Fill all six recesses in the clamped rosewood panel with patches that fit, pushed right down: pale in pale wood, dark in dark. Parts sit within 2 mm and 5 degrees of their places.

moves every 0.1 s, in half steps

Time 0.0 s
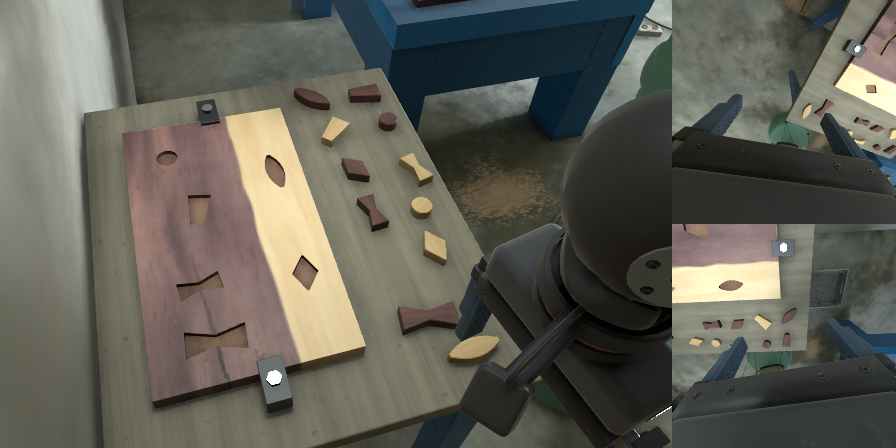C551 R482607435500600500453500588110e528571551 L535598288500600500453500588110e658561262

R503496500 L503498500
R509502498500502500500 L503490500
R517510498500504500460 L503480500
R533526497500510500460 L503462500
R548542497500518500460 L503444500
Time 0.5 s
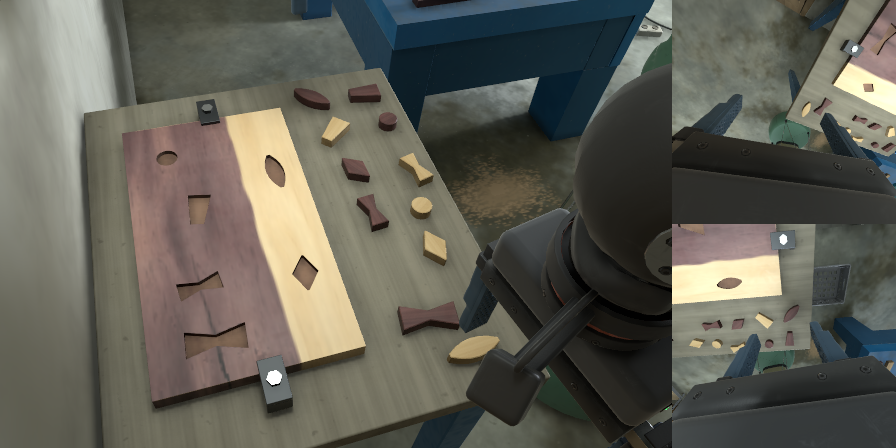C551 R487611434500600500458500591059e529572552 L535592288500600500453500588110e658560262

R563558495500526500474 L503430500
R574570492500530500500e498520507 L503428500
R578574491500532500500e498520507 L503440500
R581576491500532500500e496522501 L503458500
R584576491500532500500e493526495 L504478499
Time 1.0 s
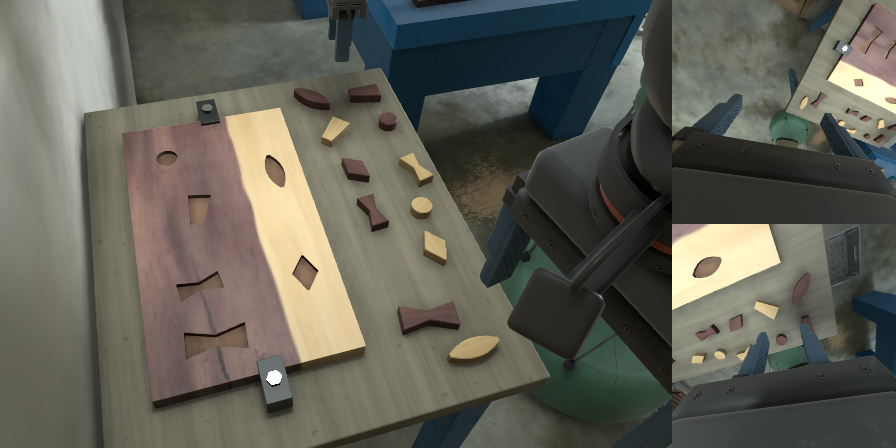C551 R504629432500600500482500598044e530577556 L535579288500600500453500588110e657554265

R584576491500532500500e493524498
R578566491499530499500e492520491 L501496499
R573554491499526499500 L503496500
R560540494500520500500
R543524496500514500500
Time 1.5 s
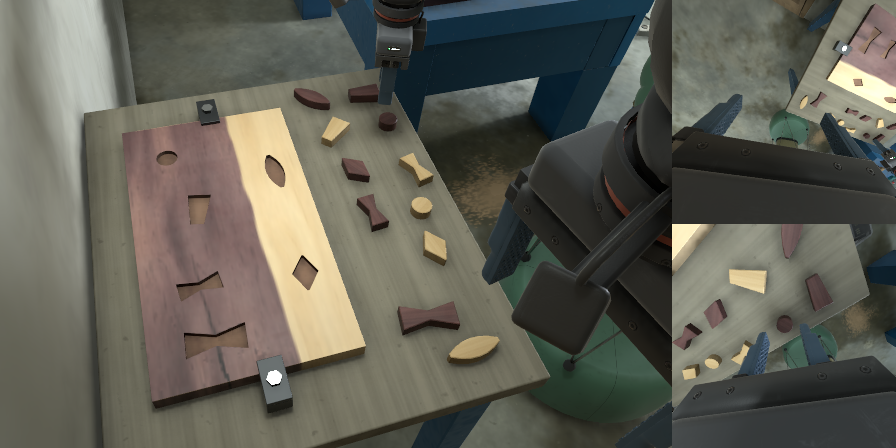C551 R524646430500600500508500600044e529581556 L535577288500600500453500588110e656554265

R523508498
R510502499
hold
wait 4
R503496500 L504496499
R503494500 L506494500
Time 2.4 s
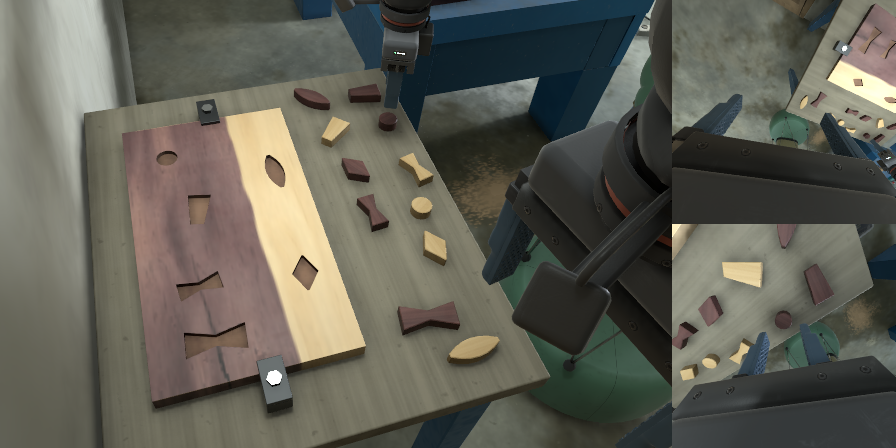C551 R526647430500600500510500600044e529582556 L535578288500600500453500588110e657554265

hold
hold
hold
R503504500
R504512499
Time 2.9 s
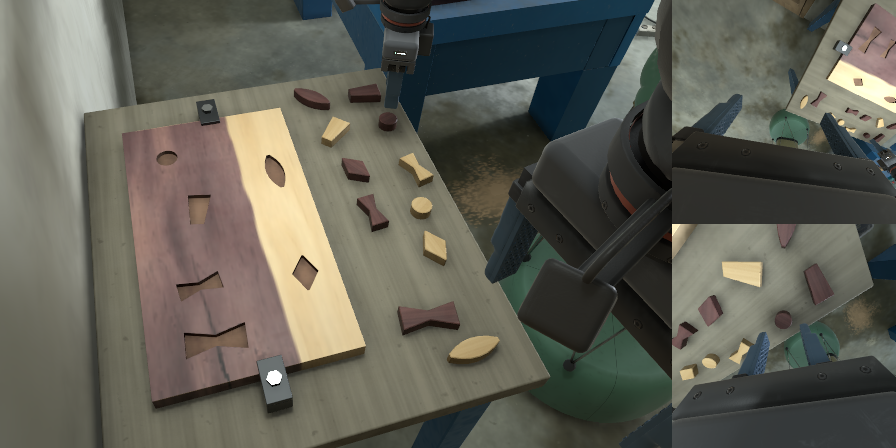C551 R526648430500600500510500600044e529582556 L536577288500600500453500588110e657554265

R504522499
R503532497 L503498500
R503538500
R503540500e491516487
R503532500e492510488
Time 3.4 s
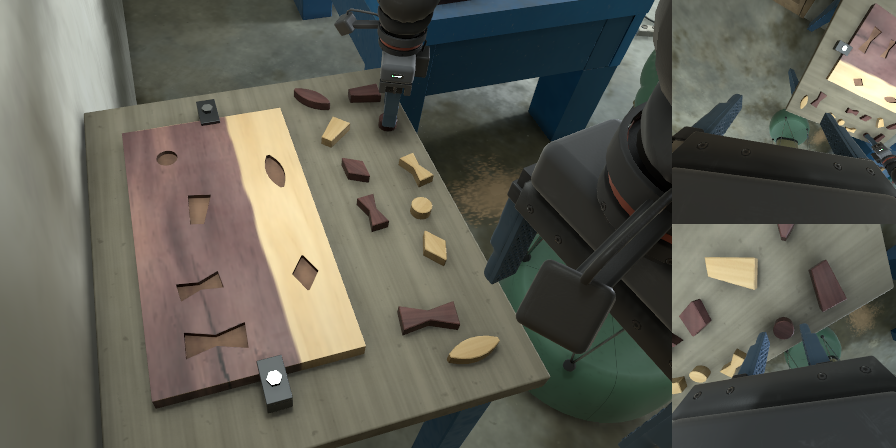C551 R526657430500600500510500600044e528586555 L536577288500600500453500588110e657554265

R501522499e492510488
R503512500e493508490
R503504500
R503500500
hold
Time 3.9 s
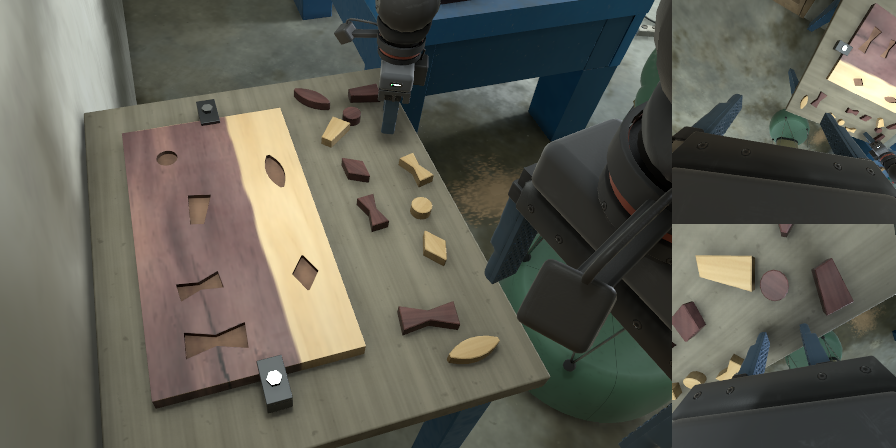C551 R526660430500600500510500600044e527587555 L536577288500600500453500588110e657553265

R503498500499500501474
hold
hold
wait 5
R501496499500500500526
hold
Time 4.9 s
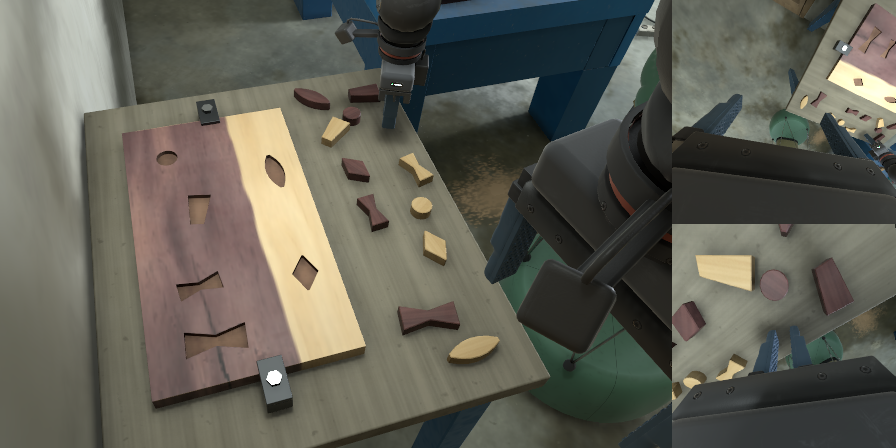C551 R526661430500600499510501600018e527587555 L536577288500600500453500588110e657553265

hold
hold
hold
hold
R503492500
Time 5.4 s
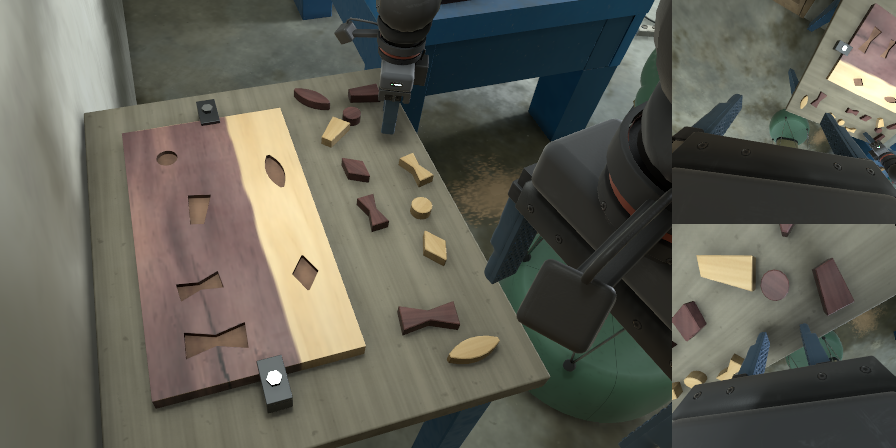C551 R526660430500600499510501600044e527587555 L536577288500600500453500588110e657553265

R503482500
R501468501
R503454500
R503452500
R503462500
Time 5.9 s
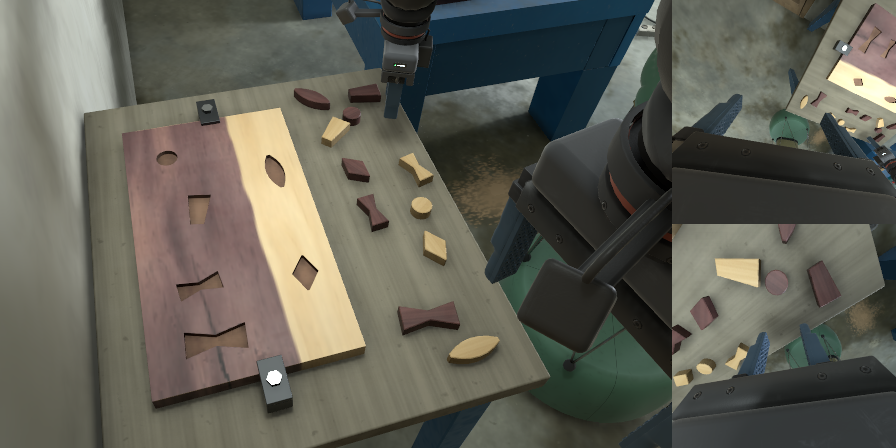C551 R526651430500600499510501600044e528584556 L536577288500600500453500588110e657553265

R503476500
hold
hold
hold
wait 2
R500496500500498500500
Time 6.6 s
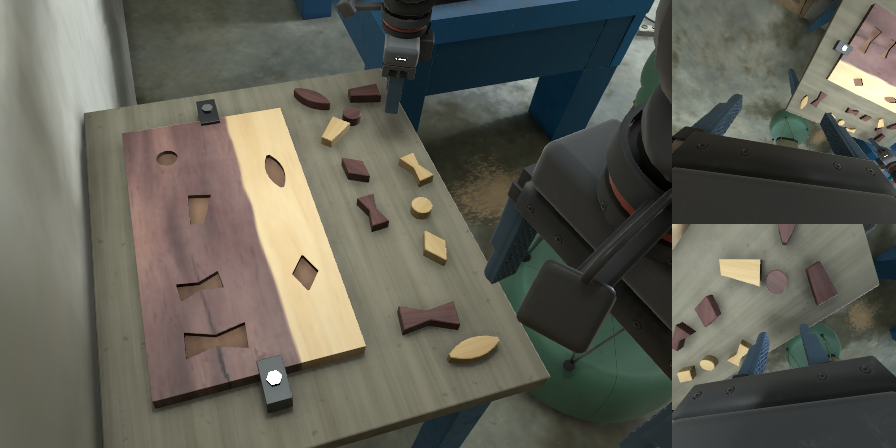C551 R526650430500600499510501600044e528583556 L536577288500600500453500588110e657553265

R496496501500494500500
R493498501500486500500e496494490
R491500502501480501500
R489498502501474501500
R484500503500470500500
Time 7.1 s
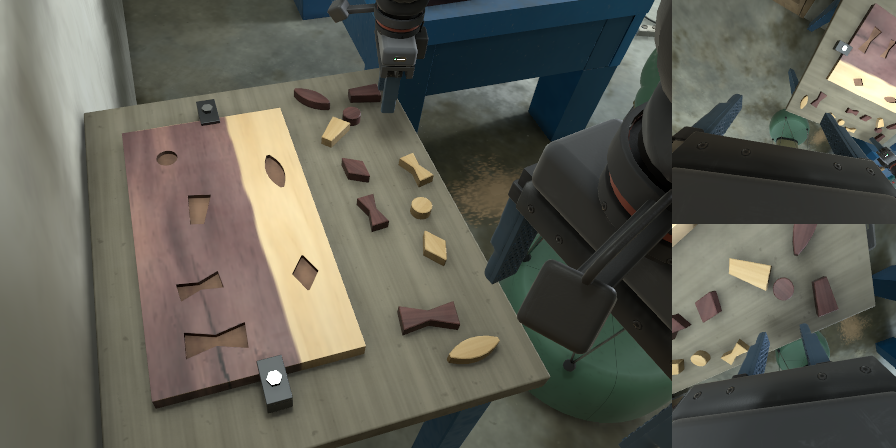C551 R523650430499600500492500600044e528583556 L536577288500600500453500588110e657554265

R481500503500466500500
R481500503500464500500
R481498503500462500500
R481498503500462500500
R483498502501464501500
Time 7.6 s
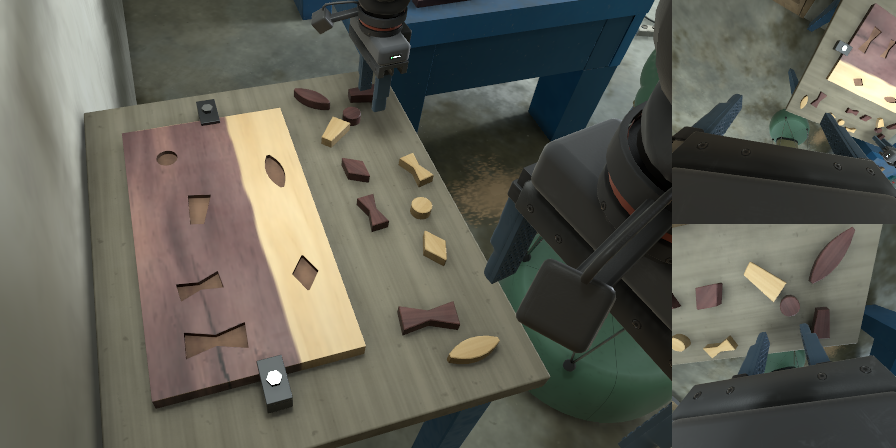C551 R518650431500600500463500593044e529585557 L536577288500600500453500588110e657554265

R483500502501464501500e493500490
R483502502500464500500
R481504503500464500500
R484508503500462500500
R486510502500462500500
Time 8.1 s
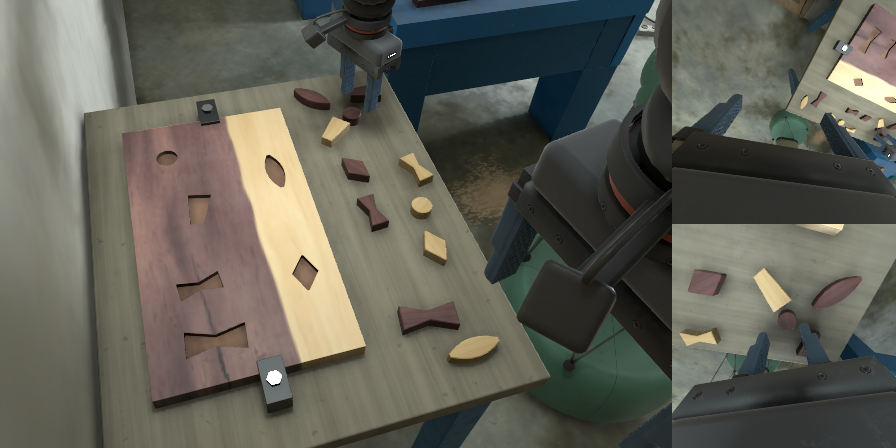C551 R513653432500600500431500572044e529586557 L536577288500600500453500588110e657553265

R490512501500464500500
R494514500501466501500e492504488
R499514501501470501500
R500514500500476500500
R501520501500486500500
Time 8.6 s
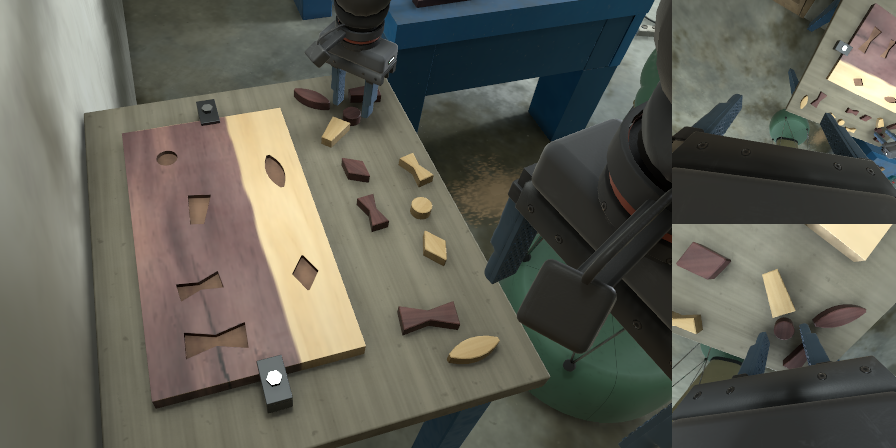C551 R511657432500600500414500551044e528587557 L536577288500600500453500588110e657553265

R503524500
R503518500
R501506499
hold
R503498500500500500474
hold
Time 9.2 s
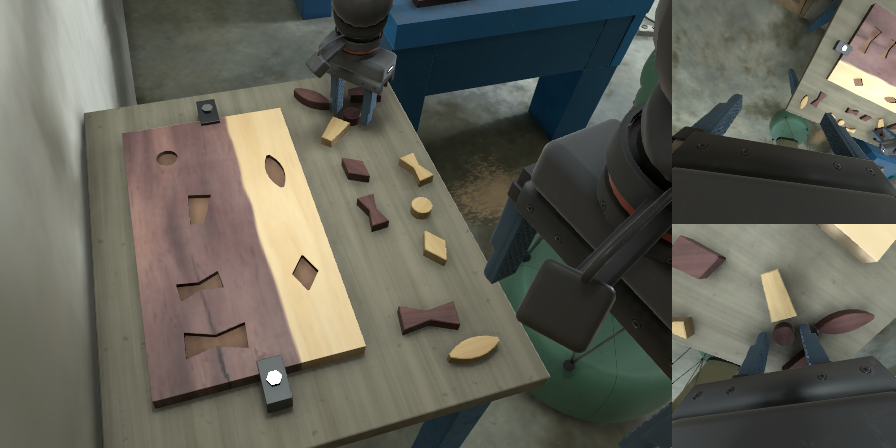C551 R511661432500600500414500551044e528589556 L536577288500600500453500588110e657553265

hold
hold
hold
hold
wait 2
R503486500
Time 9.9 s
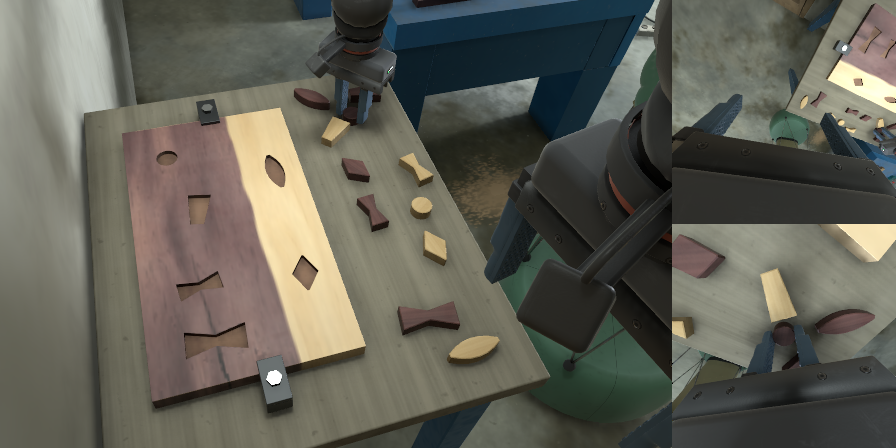C551 R511661432500600500414500551029e528589556 L536577288500600500453500588110e657553265

R503470500
R501448499500506500500
R497430497500514500500e498474491
R478420488500520500500e492468480
R454424477500524500500e484472461
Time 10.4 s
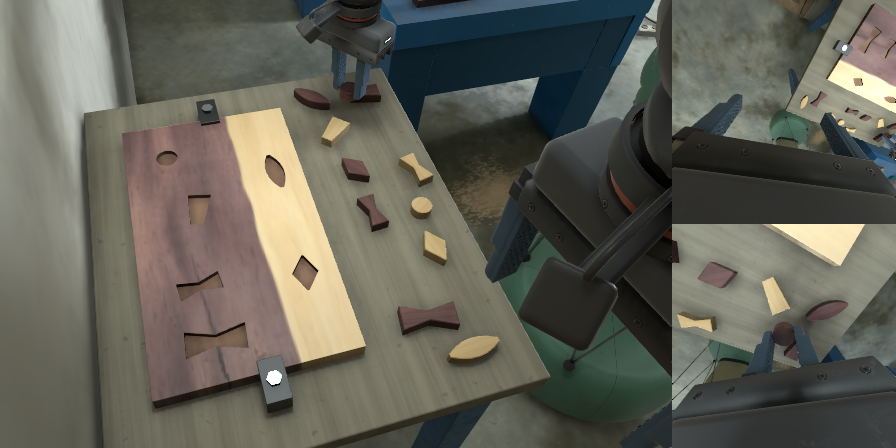C551 R507645431500600500420500560029e528584556 L536577288500600500453500588110e657553265

R428450465500526500500e476478446
R413480460501526501500
R406494456501526501500
R402496454500526503500
R406496456500526503500e470498425
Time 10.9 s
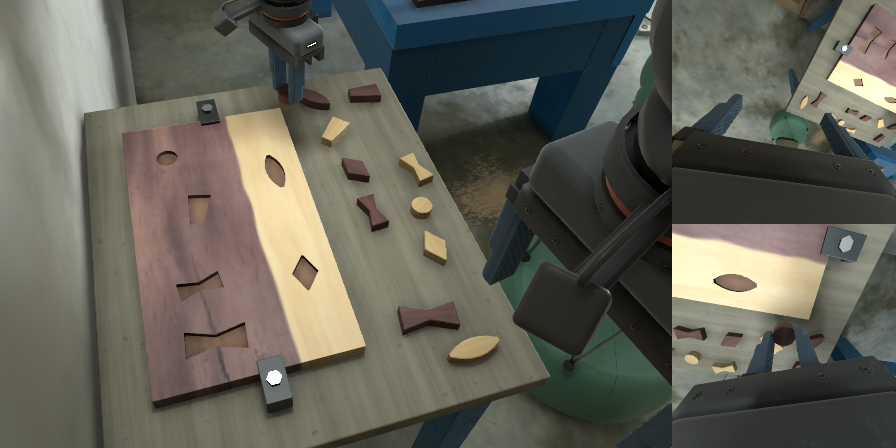C551 R483641420501600501437500577029e522580542 L535577288500600500453500588110e657554265

R407496457499526501500e470500419
R406496456499526501500e473500419
R404498457500526503500
R403498456500526503500
R406500456500526503500
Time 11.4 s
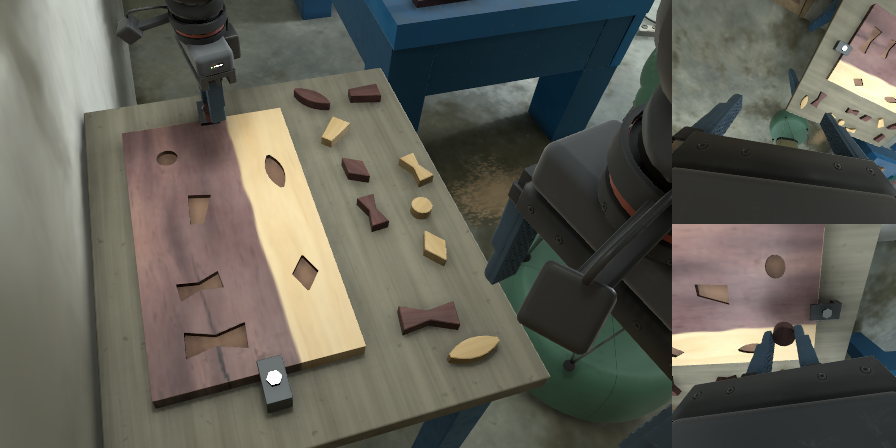C551 R457641408501600500457500590029e516579523 L536577288500600500453500588110e657553265

R413502460500524503500
R427504467500520503500e483510413
R447504478500514503500
R465502486500508503500
R485508495
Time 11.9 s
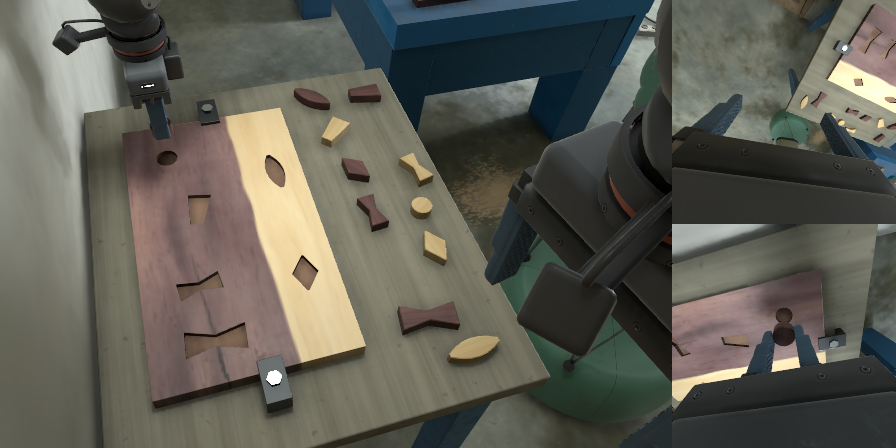C551 R442642401500600501470500595029e513580507 L536577288500600500453500588110e657553265

R496510498500502500500
R500510503
R501508501
hold
hold
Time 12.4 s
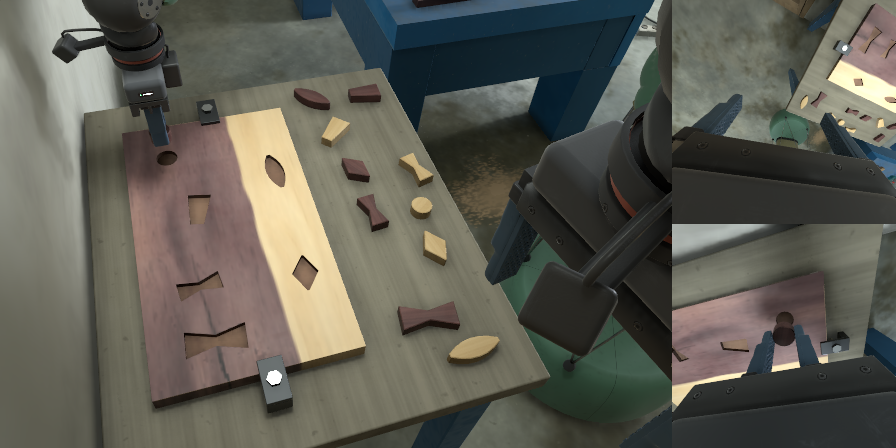C551 R441645401500600501470500596029e512582506 L536577288500600500453500588110e657553265

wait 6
R503496503
hold
hold
hold
R501508501
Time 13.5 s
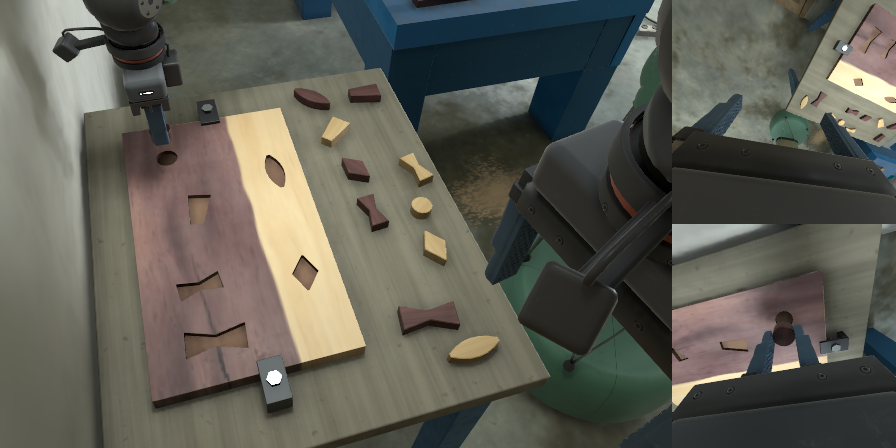C551 R441645401500600501470500596029e512582507 L536577288500600500453500588110e657553265

R501520501
R501530504499500501500
R501532504
R500528503
R503522500
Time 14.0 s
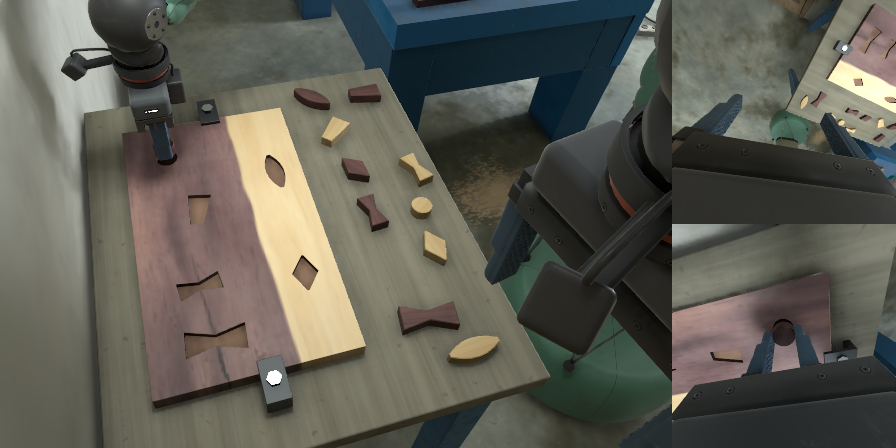C551 R441653401500600500470500596029e512585507 L536577288500600500453500588110e657553265

R503516500
R501510501
R501506501
R501508501
R501512501
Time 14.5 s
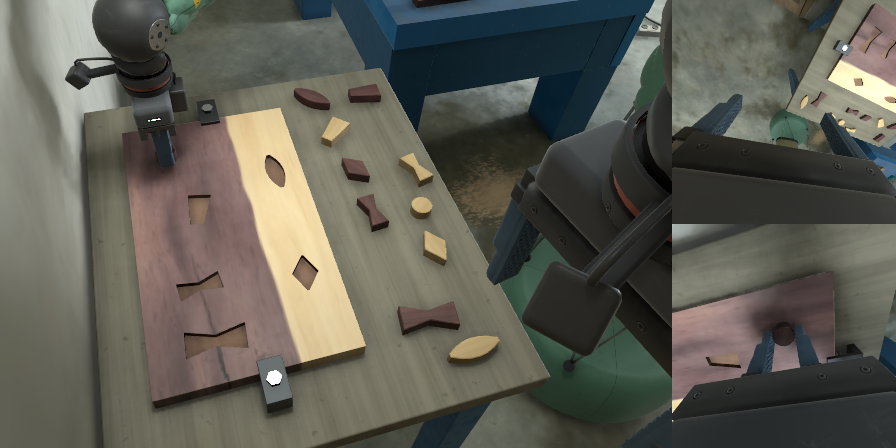C551 R441657401500600500470500596029e512587507 L536577288500600500453500588110e657553265

R501510501
hold
hold
R503502503500500500511
hold
hold
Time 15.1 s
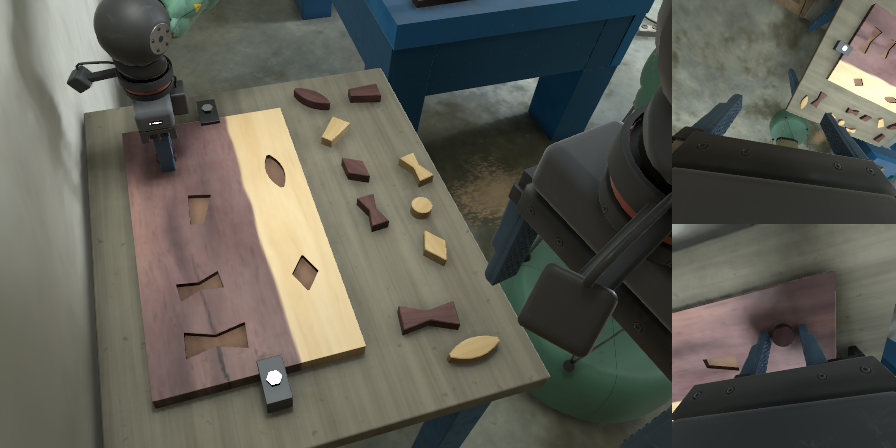C551 R441658401500600500470500596040e512588507 L536577288500600500453500588110e657553265

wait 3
R501488501
R504474502500502500500
R511456506500512500500e501484489
R519448512500522500526
R536452522500530500500
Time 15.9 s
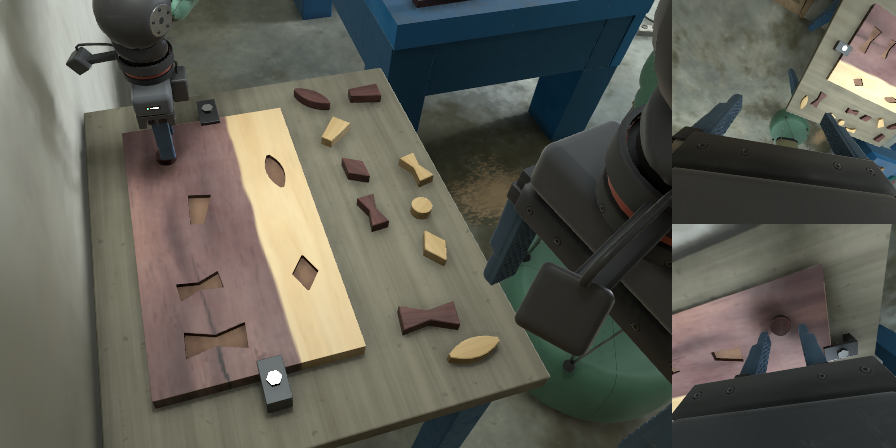C551 R443651403500600500479500598040e513584510 L536577288500600500453500588110e657553265

R552466531500534500500
R560482537500538500500
R563492537500538500500
R565498539500538500500
R563498537499536499500e510498537
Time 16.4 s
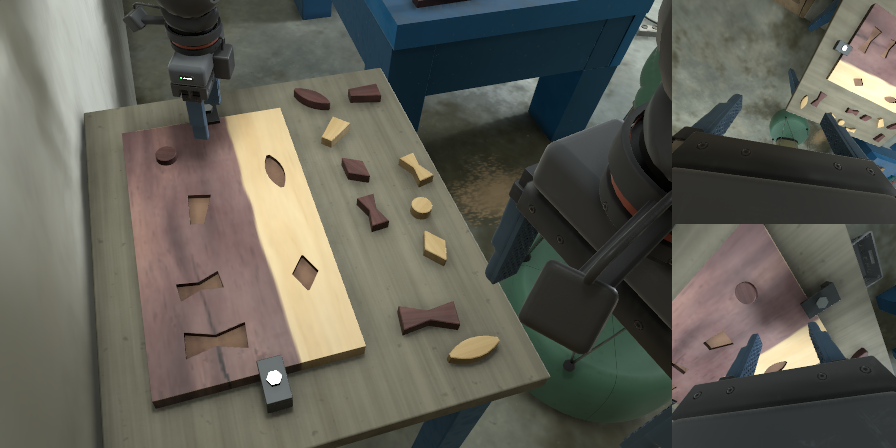C551 R458646412499600500512500599066e516581525 L536577288500600500453500588110e657553265

R565498539499538499500
R565496539500538500500
R566498540501538499500
R565496539500536497500
R565496539499536499500e515498538
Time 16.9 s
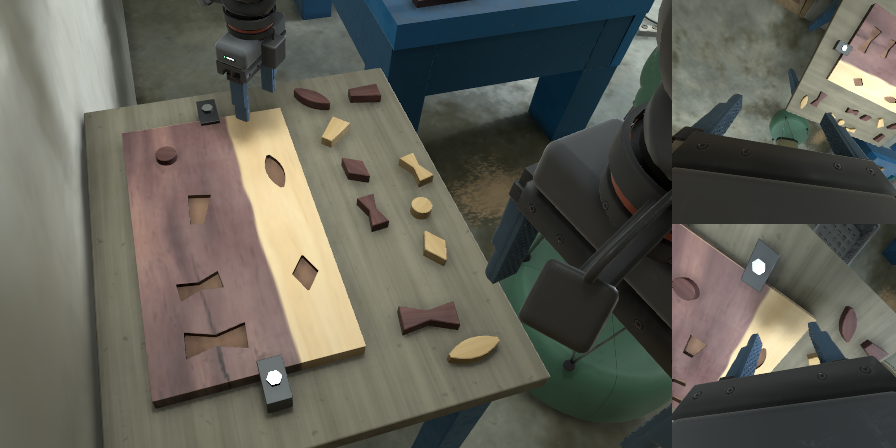C551 R475646422500600500546500589066e521580540 L536577288500600500453500588110e657553265

R563496537500538500500
R563498537500538500500
R563498537501538499500
R566496537500538497500
R566496537499536499500
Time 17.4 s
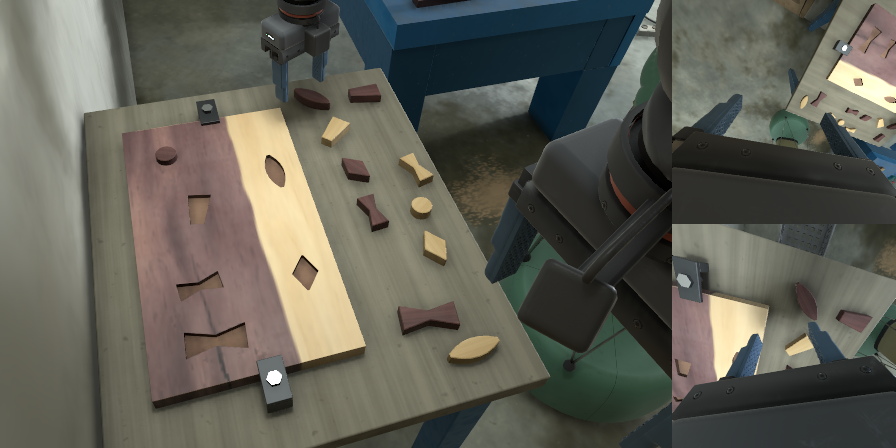C551 R492646432500600500573500568066e527580553 L536577288500600500453500588110e657553265

R566498540500538500500e519504536
R565500539500538500500e520502534
R565502536500538500500
R563506537501536499500
R558508534501532499500
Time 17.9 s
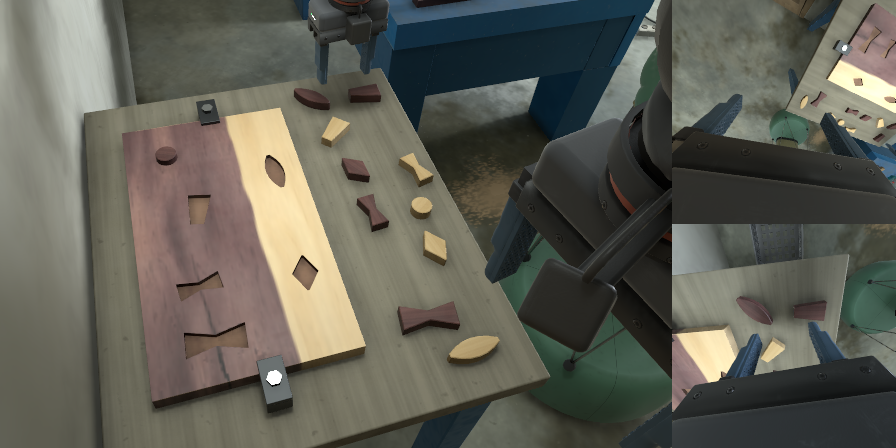C551 R508648442499600500592501539066e534582566 L536577288500600500453500588110e657554265

R548510526499528499500
R537510520499520499500
R525506513500512500500
R513502505
R506498500
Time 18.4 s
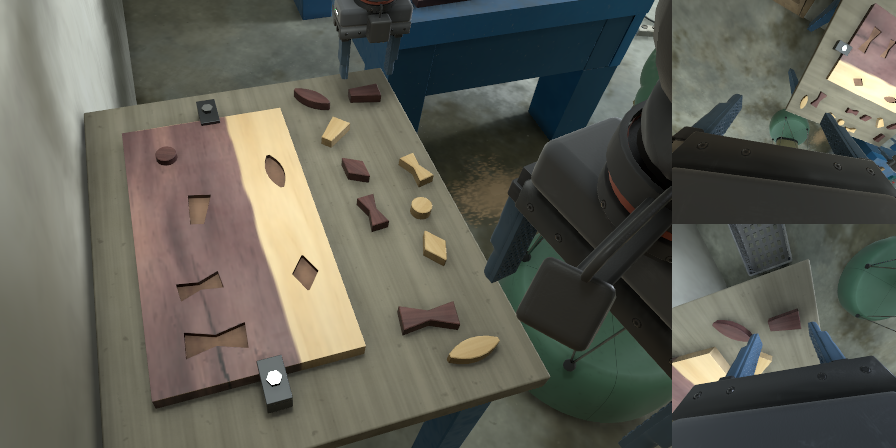C551 R516650447499600499597501523066e538585571 L536577288500600500453500588110e657554265

hold
hold
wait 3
R503496497
hold
hold
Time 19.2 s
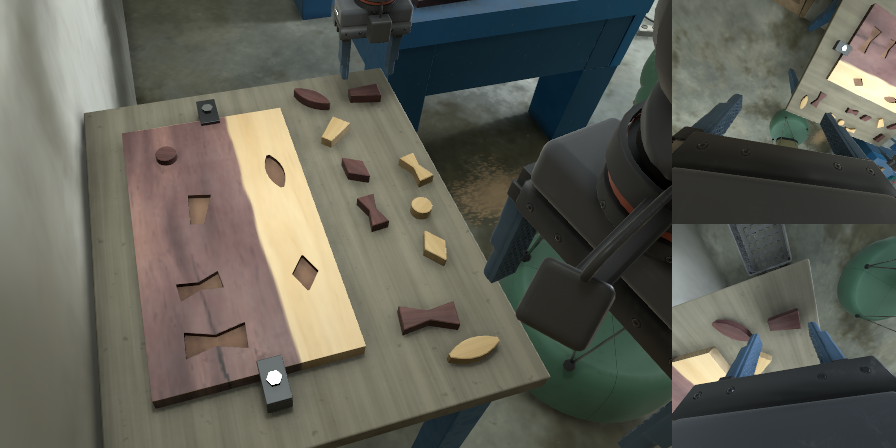C551 R516650447499600500597501523066e538584571 L536577288500600500453500588110e657554265

hold
R501504499e492494488
R501514499501502499500
R503528497
R504540499
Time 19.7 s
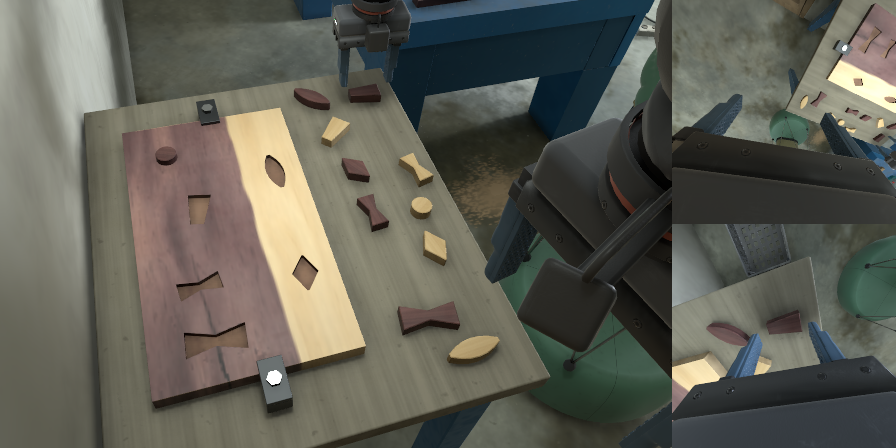C551 R516655446500600500597500523066e537584570 L536577288500600500453500588110e657554265

R503536500
R503526500
R503514500
R503504497
R503500497
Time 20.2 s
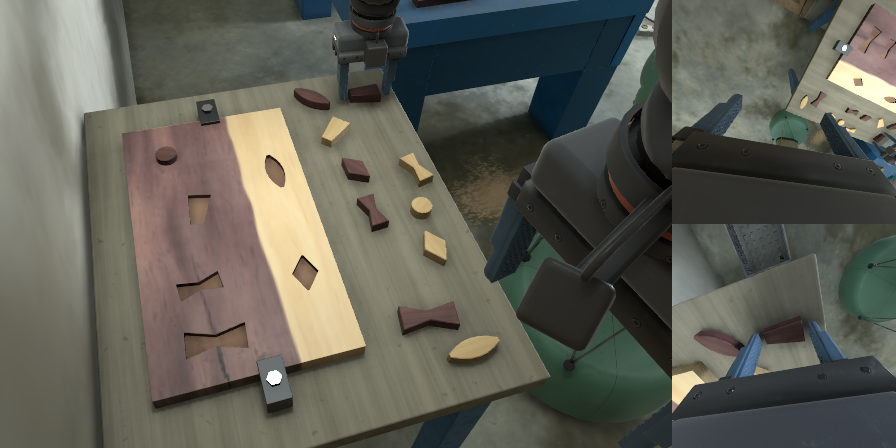C551 R516661446500600500597500523066e537587570 L536577288500600500453500588110e657554265

hold
hold
R503496500500500500474
hold
hold
hold
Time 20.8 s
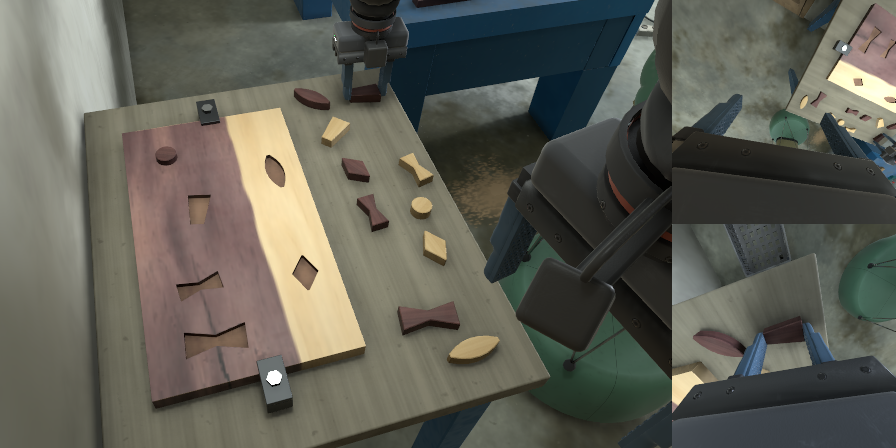C551 R516661446500600500597500523051e537587570 L536577288500600500453500588110e657554265

hold
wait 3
R503484500
R501468499500496500500
R501446499500486500500
R499428496501476501500e495476488
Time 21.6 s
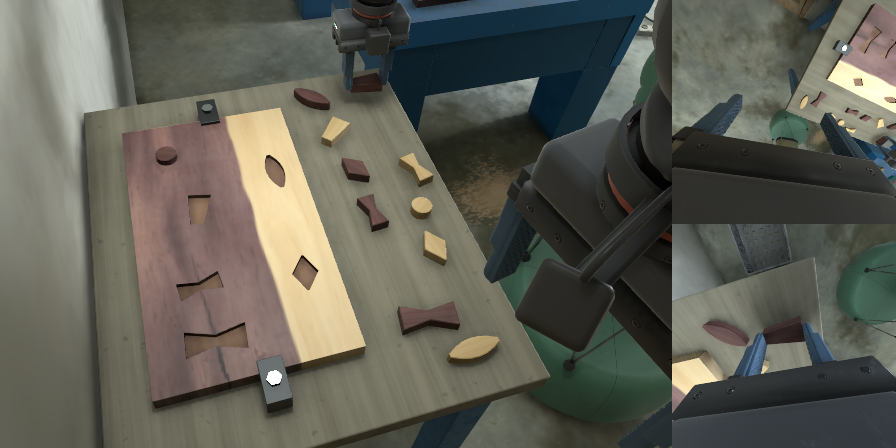C551 R516653446500600500596500529051e537586570 L536577288500600500453500588110e657554265

R485422481501468501500e486464472
R471428462500464500500
R455452441500462500500
R443478431500460500500
R438494426500460500500e452486411
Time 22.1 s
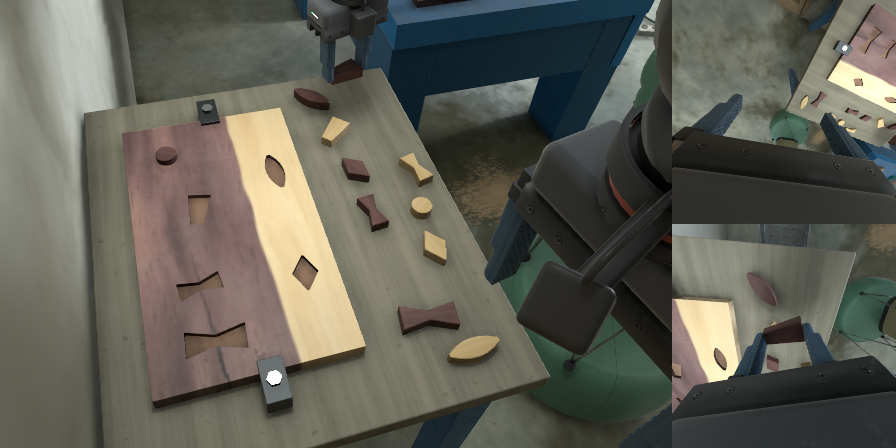C551 R505641433501600500580499560051e531578559 L536577288500600500453500588110e657554265

R441496426500462500500e455488411
R441496426500462503500e458494412
R440496425500460503500e459498407
R440496428499462501500e463502409
R438498426500462500500e465502405
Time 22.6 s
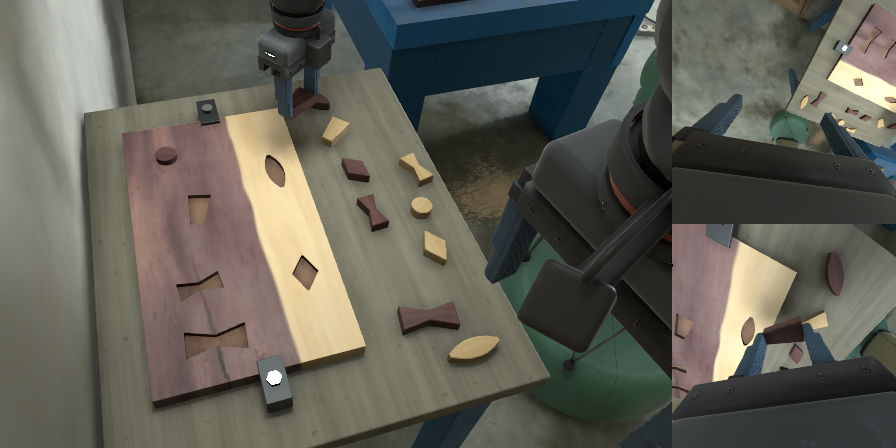C551 R488641413501600501554499584051e521576537 L536577288500600500453500588110e657553265

R438498426499460501500e468506405
R439496423500460503500e471506402
R438496426500462503500e474510400
R440496428499462501500e477512400
R440498428499460501500
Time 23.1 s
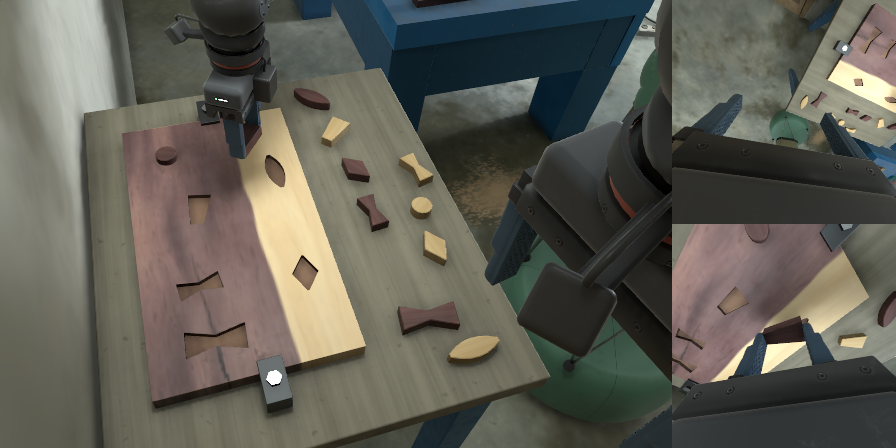C551 R471641393501600501520499598051e515576514 L536577288500600500453500588110e657553265

R441498429499462501500
R444502432501464501500
R449502441501468501500
R463504456499478501500
R474502472499486501500
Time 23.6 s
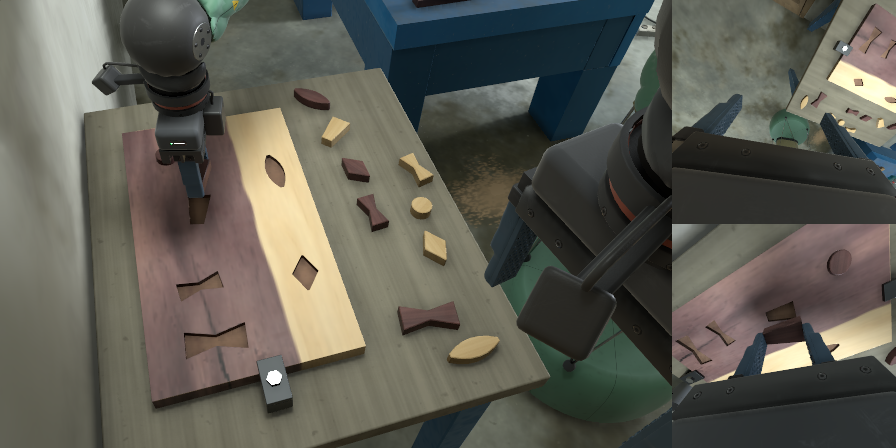C551 R458642377500600501493499600051e512579494 L536578287500600500453500588110e657553265

R488506489
R499512499
R500512503
R500506503
R500502503
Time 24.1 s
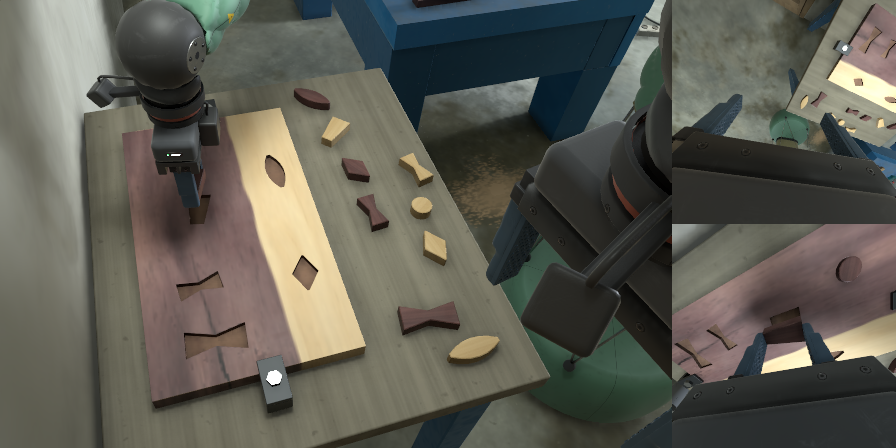C551 R457645376500600501491499600051e512581491 L536577288500600500453500588110e657553265

hold
hold
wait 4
R501498504
hold
R501496504
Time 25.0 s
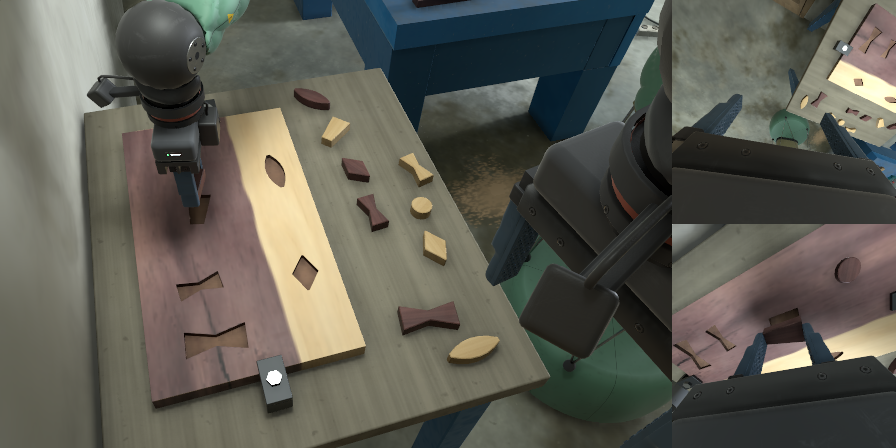C551 R457645377500600501491499600051e512581492 L536577288500600500453500588110e657553265

hold
hold
R503508503
R503520503499498501500
R503528503e498520486
R503530503e498518483
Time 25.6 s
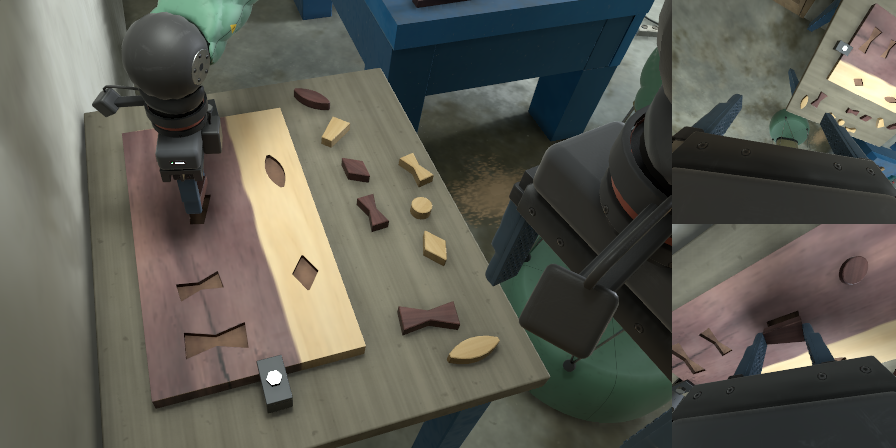C551 R457650377499600500490500600051e511583492 L536577288500600500453500588110e657553265

R503528503
R503524503
R501516501
R501510501
R503508503
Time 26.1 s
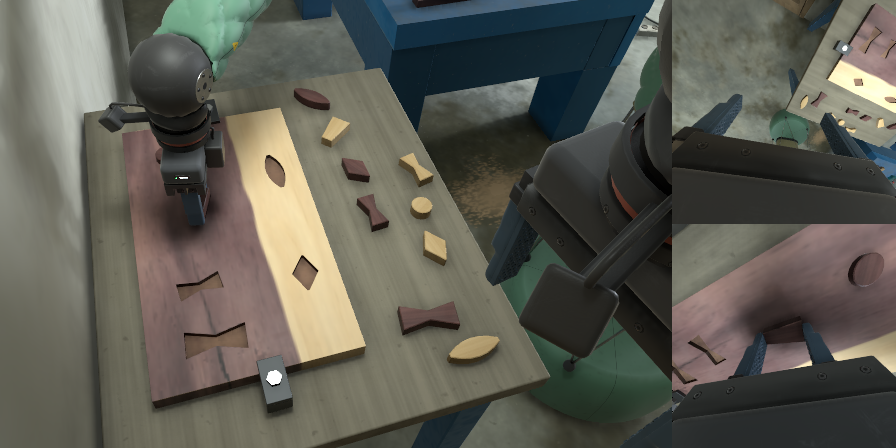C551 R457655377499600500490500600051e511585492 L536577288500600500453500588110e657553265

R503508503
R500510503
R500506503
hold
hold
R501504501500500500511
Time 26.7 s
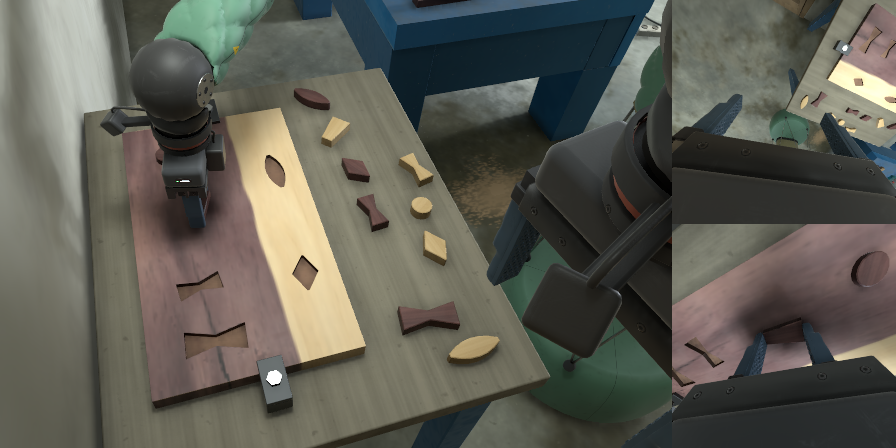C551 R457657377499600500490500600051e511586492 L536577288500600500453500588110e657553265

hold
hold
hold
hold
hold
R501488504
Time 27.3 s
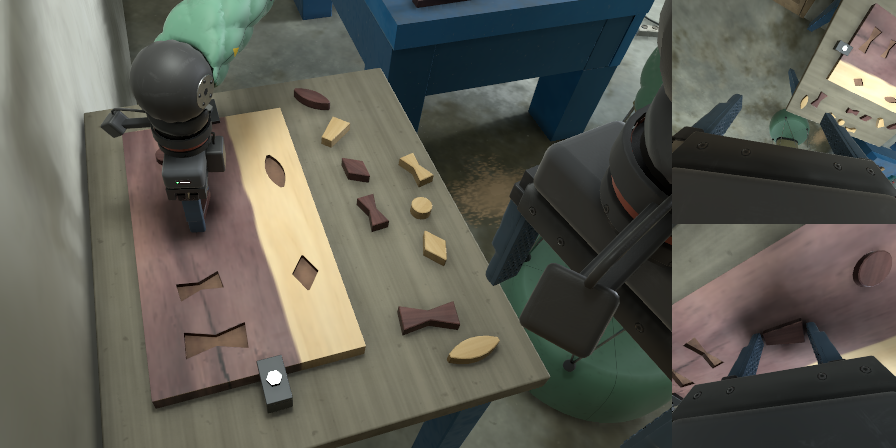C551 R457658377500600500490500600062e511586492 L536577288500600500453500588110e657553265

R504474502500502500500
R516452499500506500500
R536440497500512500481
R565450495500518500500
R591472490500522500500
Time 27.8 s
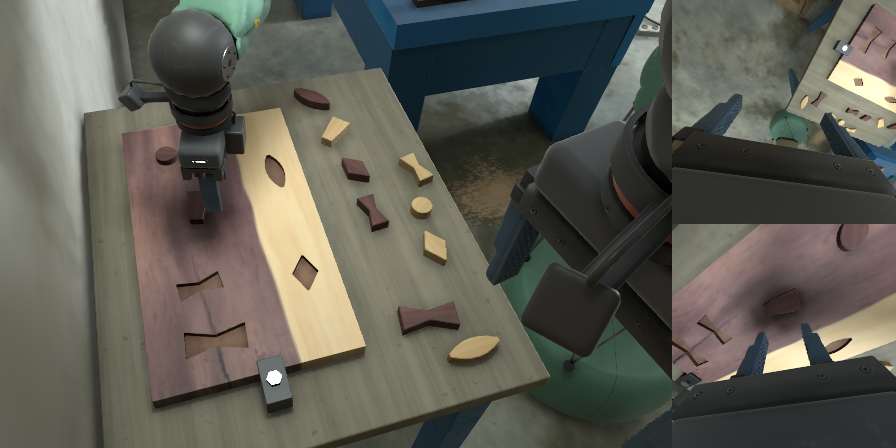C551 R467647376500600500500500600043e512581495 L536577288500600500453500588110e657553265

R605488488500524500500e501488499
R607496487500524500500e502490496
R610498487500524500500e500496492
R608498488499524499500e499500487
R610498487499522499500e499498484
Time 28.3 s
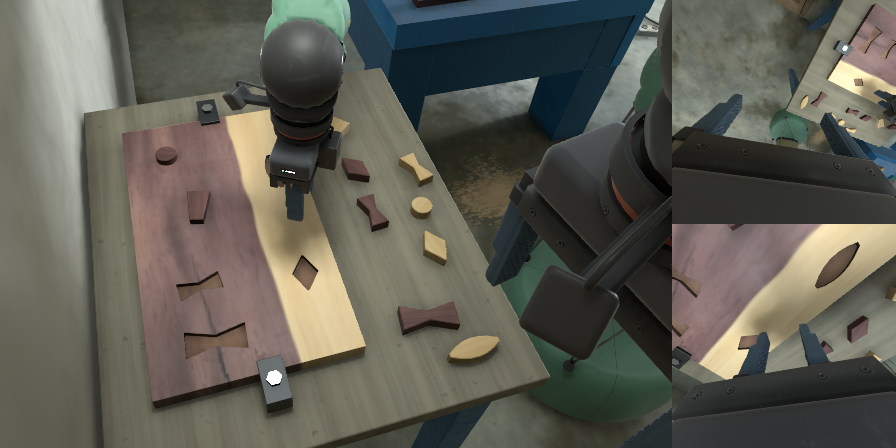C551 R495646372499600500522500597043e513576497 L536577287500600500453500588110e657553265

R607498487499522499500e500496479
R607498487499524499500e500496476
R607496487500524497500e500496473
R608500488500522497500e500496467
R604504490500522500500
